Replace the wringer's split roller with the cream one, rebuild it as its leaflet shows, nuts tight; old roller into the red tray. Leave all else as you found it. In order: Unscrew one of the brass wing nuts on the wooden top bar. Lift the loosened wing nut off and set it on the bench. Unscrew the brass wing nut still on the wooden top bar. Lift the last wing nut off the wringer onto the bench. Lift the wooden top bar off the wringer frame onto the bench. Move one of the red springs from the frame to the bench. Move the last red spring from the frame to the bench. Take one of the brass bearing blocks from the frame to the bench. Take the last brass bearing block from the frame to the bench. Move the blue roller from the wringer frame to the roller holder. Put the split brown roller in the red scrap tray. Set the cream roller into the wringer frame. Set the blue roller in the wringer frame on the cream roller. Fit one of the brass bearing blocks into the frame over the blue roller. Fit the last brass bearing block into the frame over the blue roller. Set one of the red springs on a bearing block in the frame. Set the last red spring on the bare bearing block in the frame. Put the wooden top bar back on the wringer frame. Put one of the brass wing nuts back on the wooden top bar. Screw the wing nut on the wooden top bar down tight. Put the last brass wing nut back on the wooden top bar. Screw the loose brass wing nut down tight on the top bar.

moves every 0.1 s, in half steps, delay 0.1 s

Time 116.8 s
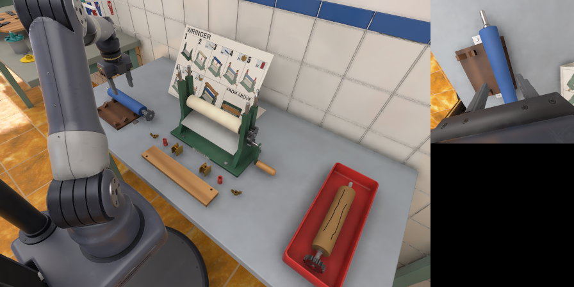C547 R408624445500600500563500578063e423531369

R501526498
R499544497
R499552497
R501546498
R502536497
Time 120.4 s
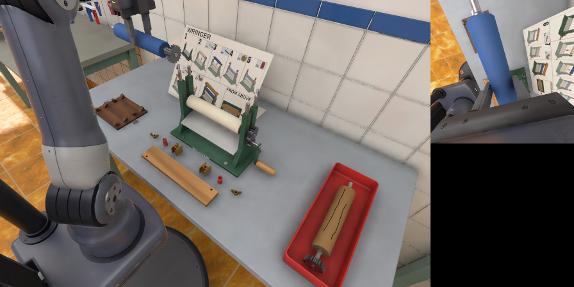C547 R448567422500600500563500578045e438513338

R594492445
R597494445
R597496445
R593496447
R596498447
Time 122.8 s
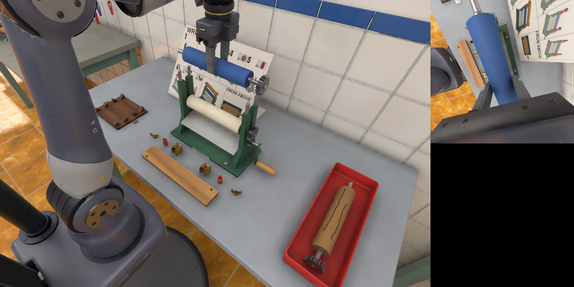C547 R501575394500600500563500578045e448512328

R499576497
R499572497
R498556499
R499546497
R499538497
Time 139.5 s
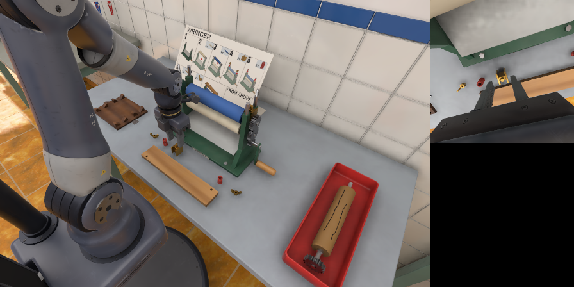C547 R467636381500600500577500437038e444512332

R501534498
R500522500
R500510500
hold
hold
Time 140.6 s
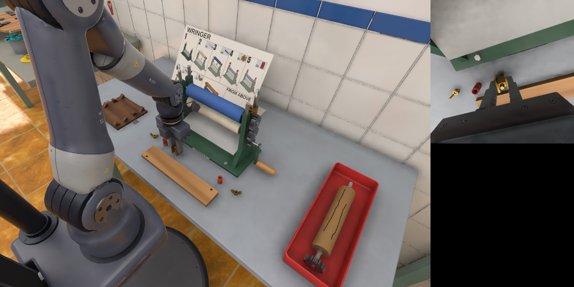C547 R467641381500600500577500437024e447514337

R500494500
R500478500
R501458498
R501436498
R502418501
R502404504
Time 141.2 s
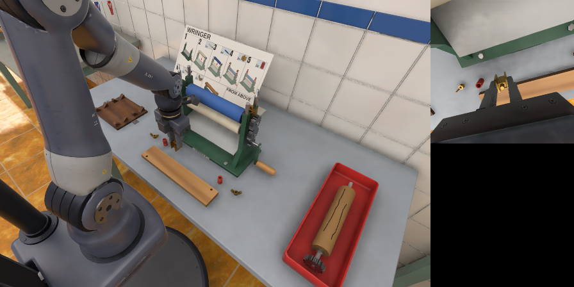C547 R467630381500600500577500437024e442510326

R503396507
R503394509
R503392514
R505394518
R506396523
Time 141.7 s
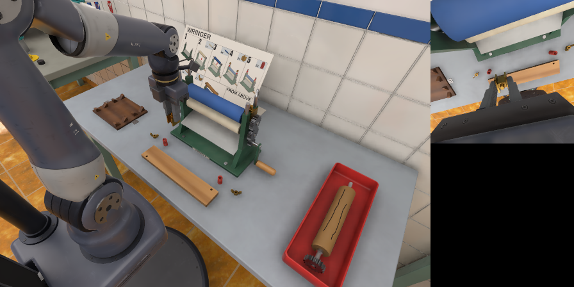C547 R468602384500600500577500437024e435509314

R508398532
R510402538
R514410551
R516416562
R519432573
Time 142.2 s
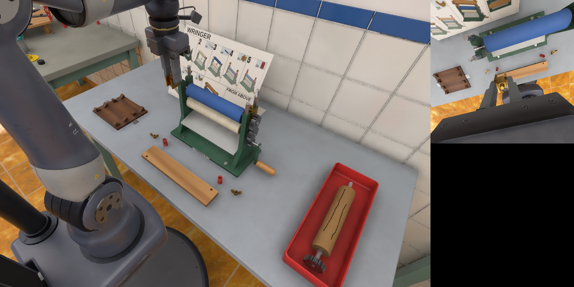C547 R471575395500600500577500437024e438509320

R520450578
R519470576
R516488562
R510514538
R504538515
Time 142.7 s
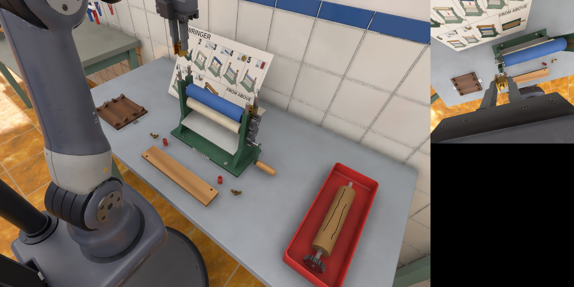C547 R475566414500600499578500437024e444513336

R502564501
R501580498
R499570497
R499546497
R499522497
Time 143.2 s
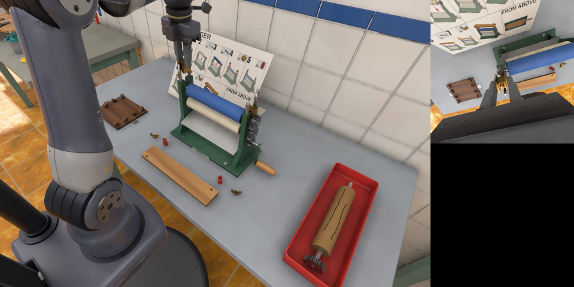C547 R475583415500600500577500437024e445513337

hold
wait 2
R501498498
hold
hold
R499502497
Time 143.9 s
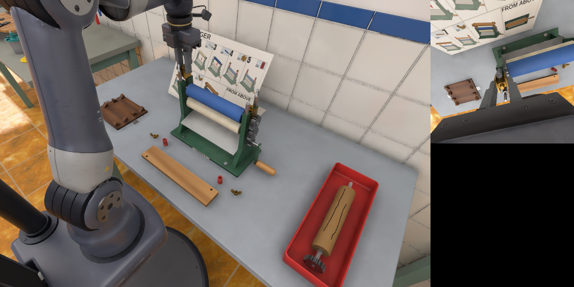C547 R475585415500600500577500437024e445513337

R499506497
R499508497
R499508497
R501508498
R501508498
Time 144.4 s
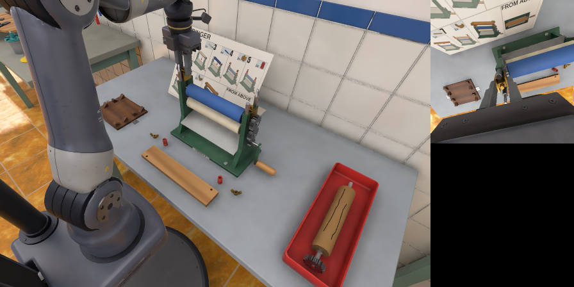C547 R475588415500600500577500437024e445514337

R501508498
R499508497
R499510497
R501510498
R501508498
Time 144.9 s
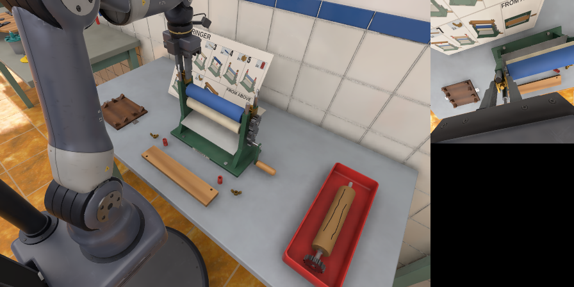C547 R475591415500600500577500437024e445514338

R501508498
R499508497
R499510497
R501510498
R501506498
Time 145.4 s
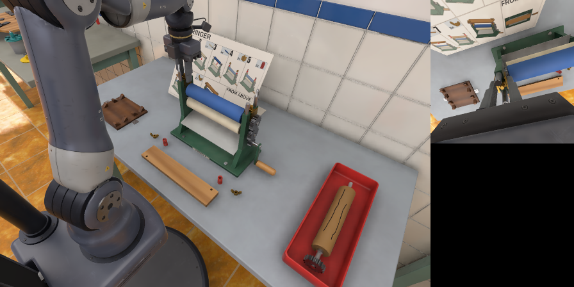C547 R475594415500600500577500437024e445514339

hold
hold
R501502498500500500511
hold
hold
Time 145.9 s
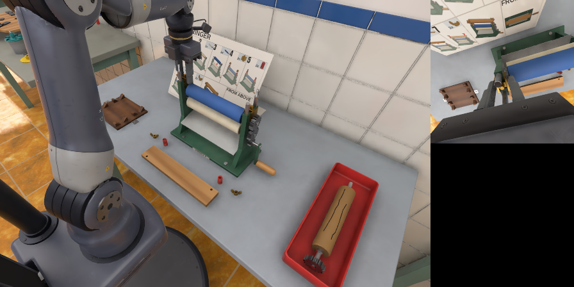C547 R475594415500600500578500437035e445514339

hold
R498488499
R498470499
R499444497
R501420498
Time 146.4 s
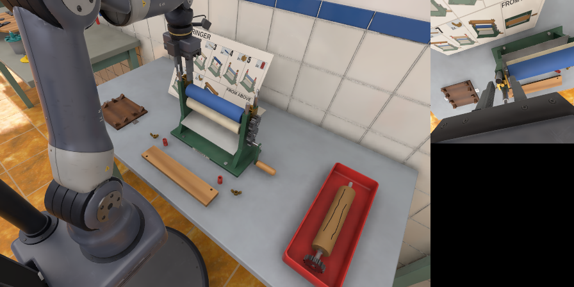C547 R475588415500600500577500437035e445514337

R501412498
R501422498
R493448488
R479478474
R464504457
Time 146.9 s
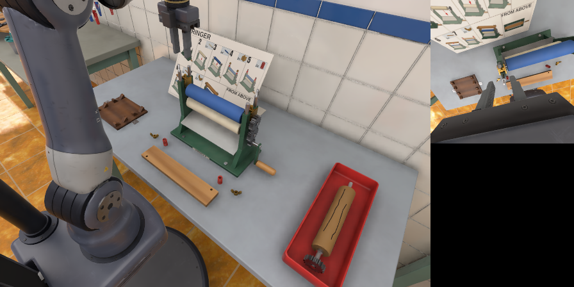C547 R473571412500600500577500437035e443512333

R453524444
R452542439
R454560443
R459578450
R467590459
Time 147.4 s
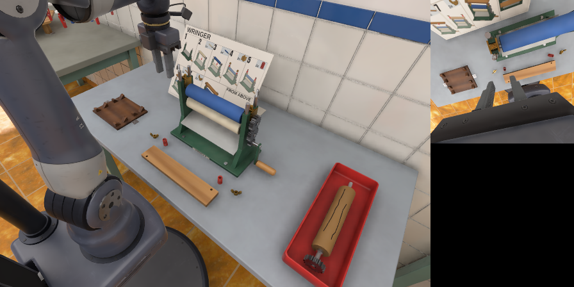C547 R461585398500600500577500437035e436509319

R475594469
R481598475
R486602481
R492602487
R494598491
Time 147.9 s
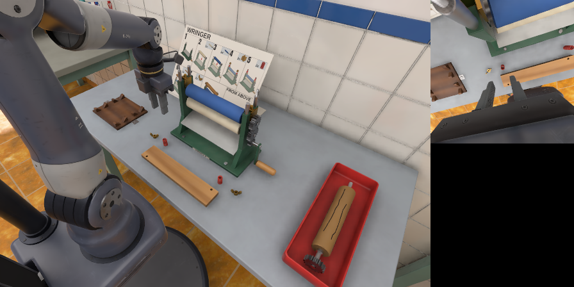C547 R456613391500600500577500437035e437510323

R494592494
R498580496
R499560497
R501536498
R501514498
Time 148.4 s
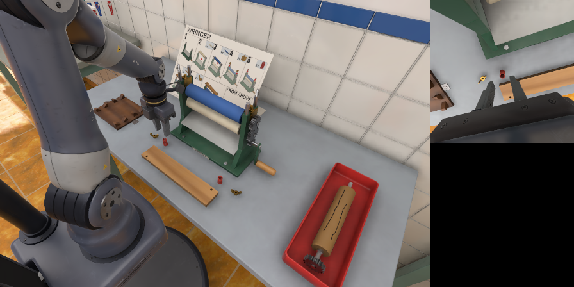C547 R455632391500600500577500437035e440512335

hold
hold
R501514498
R501530498
R500540500
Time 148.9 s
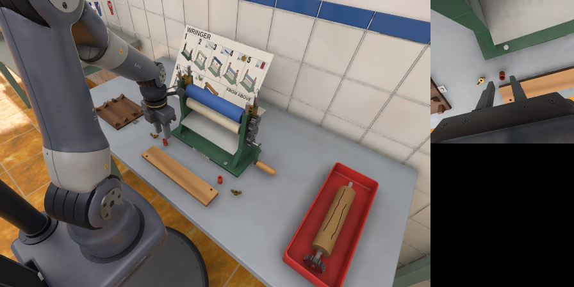C547 R455636391500600500577500437035e441513337

R500542500
R501534498
R499522497
R499510497
hold
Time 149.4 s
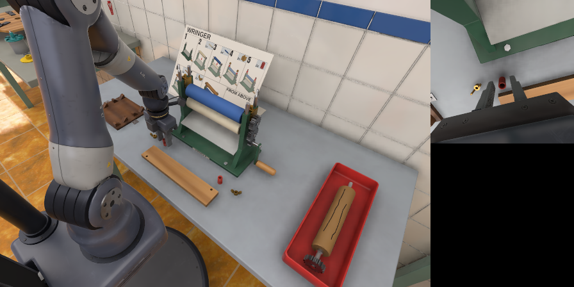C547 R455644390500600500577500437035e443516344

hold
R501500498500500500465
hold
hold
hold
